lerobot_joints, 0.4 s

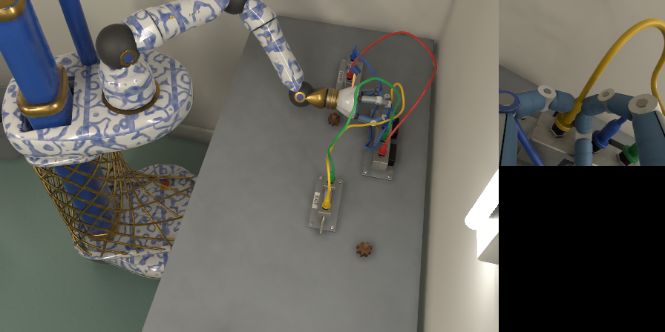R joints -28 82 -47 91 35 -54 118, 766 -140 82, 93 -36 3, -36 -93 7, 4, tips 0 -17 133, 6 4 133, -4 4 132. Torso joints 527. Base. Camera 243 -1046 1174, 8 57 -82, 99 -14 0
{"j1.pos": -28.0, "j2.pos": 82.4, "j3.pos": -47.5, "j4.pos": 91.2, "j5.pos": 35.2, "j6.pos": -54.1, "j7.pos": 117.6, "grip.pos": 3, "thumb_x.pos": 0.0, "thumb_y.pos": -17.0, "thumb_z.pos": 132.6, "index_x.pos": 6.1, "index_y.pos": 3.7, "index_z.pos": 132.6, "middle_x.pos": -3.8, "middle_y.pos": 4.4, "middle_z.pos": 132.3, "t1.pos": 526.7, "forward.pos": 0.0, "left.pos": 0.0, "turn_left.pos": 0.0}

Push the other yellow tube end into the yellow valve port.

{"j1.pos": -27.3, "j2.pos": 84.0, "j3.pos": -46.8, "j4.pos": 89.5, "j5.pos": 36.1, "j6.pos": -53.8, "j7.pos": 116.9, "grip.pos": 21, "thumb_x.pos": 0.0, "thumb_y.pos": 11.1, "thumb_z.pos": 108.5, "index_x.pos": -26.1, "index_y.pos": -15.2, "index_z.pos": 90.4, "middle_x.pos": 24.8, "middle_y.pos": -14.5, "middle_z.pos": 91.7, "t1.pos": 525.6, "forward.pos": -0.1, "left.pos": -0.1, "turn_left.pos": 0.0}
